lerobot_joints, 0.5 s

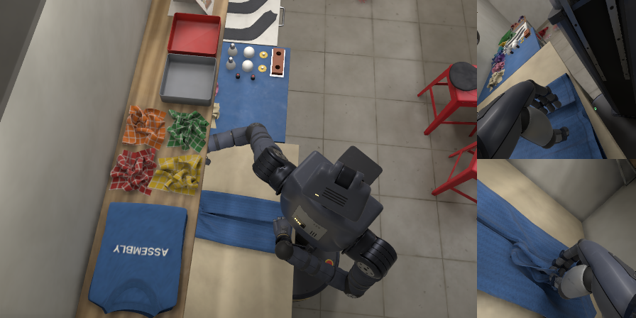R joints -36 33 43 95 93 -68 -76, 290 -501 61, 17 11 -98, 82 53 21, 0, tips 15 43 121, 22 57 125, 4 58 124, -13 53 122, -28 55 110. L joints 3 12 -67 118 47 -93 -65, 100 -68 58, -6 -5 -100, 79 61 -7, 37, tips 15 -21 125, 21 -73 125, 4 -73 125, -13 -74 122, -28 -76 109. Torso joints 751. Base. Camera 541 49 1784, -29 -27 -92, -70 72 1
{"right_j1.pos": -36.1, "right_j2.pos": 33.0, "right_j3.pos": 43.1, "right_j4.pos": 95.1, "right_j5.pos": 93.5, "right_j6.pos": -68.2, "right_j7.pos": -75.7, "right_grip.pos": 0, "right_thumb_x.pos": 15.5, "right_thumb_y.pos": 43.5, "right_thumb_z.pos": 121.3, "right_index_x.pos": 22.0, "right_index_y.pos": 57.0, "right_index_z.pos": 125.2, "right_middle_x.pos": 3.7, "right_middle_y.pos": 57.6, "right_middle_z.pos": 123.9, "right_ring_x.pos": -12.6, "right_ring_y.pos": 53.2, "right_ring_z.pos": 121.9, "right_little_x.pos": -28.0, "right_little_y.pos": 55.3, "right_little_z.pos": 109.6, "left_j1.pos": 3.3, "left_j2.pos": 11.7, "left_j3.pos": -67.1, "left_j4.pos": 118.2, "left_j5.pos": 46.7, "left_j6.pos": -92.6, "left_j7.pos": -64.6, "left_grip.pos": 38, "left_thumb_x.pos": 14.9, "left_thumb_y.pos": -21.1, "left_thumb_z.pos": 124.6, "left_index_x.pos": 21.3, "left_index_y.pos": -72.5, "left_index_z.pos": 125.3, "left_middle_x.pos": 3.9, "left_middle_y.pos": -72.8, "left_middle_z.pos": 125.1, "left_ring_x.pos": -12.7, "left_ring_y.pos": -73.8, "left_ring_z.pos": 121.5, "left_little_x.pos": -27.6, "left_little_y.pos": -75.5, "left_little_z.pos": 109.3, "t1.pos": 751.0, "forward.pos": 0.0, "left.pos": 0.0, "turn_left.pos": 0.0}

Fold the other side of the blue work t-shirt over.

{"right_j1.pos": -36.5, "right_j2.pos": 34.5, "right_j3.pos": 43.9, "right_j4.pos": 100.2, "right_j5.pos": 92.7, "right_j6.pos": -68.4, "right_j7.pos": -69.3, "right_grip.pos": 0, "right_thumb_x.pos": 17.6, "right_thumb_y.pos": 55.3, "right_thumb_z.pos": 116.4, "right_index_x.pos": 20.7, "right_index_y.pos": 46.0, "right_index_z.pos": 121.1, "right_middle_x.pos": 4.0, "right_middle_y.pos": 54.2, "right_middle_z.pos": 122.4, "right_ring_x.pos": -12.6, "right_ring_y.pos": 53.2, "right_ring_z.pos": 121.9, "right_little_x.pos": -27.8, "right_little_y.pos": 55.8, "right_little_z.pos": 109.6, "left_j1.pos": 3.3, "left_j2.pos": 11.7, "left_j3.pos": -67.1, "left_j4.pos": 118.2, "left_j5.pos": 46.7, "left_j6.pos": -92.6, "left_j7.pos": -64.6, "left_grip.pos": 38, "left_thumb_x.pos": 15.0, "left_thumb_y.pos": -20.8, "left_thumb_z.pos": 124.6, "left_index_x.pos": 21.3, "left_index_y.pos": -72.6, "left_index_z.pos": 125.3, "left_middle_x.pos": 3.9, "left_middle_y.pos": -72.8, "left_middle_z.pos": 125.1, "left_ring_x.pos": -12.6, "left_ring_y.pos": -73.8, "left_ring_z.pos": 121.5, "left_little_x.pos": -27.6, "left_little_y.pos": -76.1, "left_little_z.pos": 109.3, "t1.pos": 751.0, "forward.pos": 0.1, "left.pos": 0.0, "turn_left.pos": 0.0}
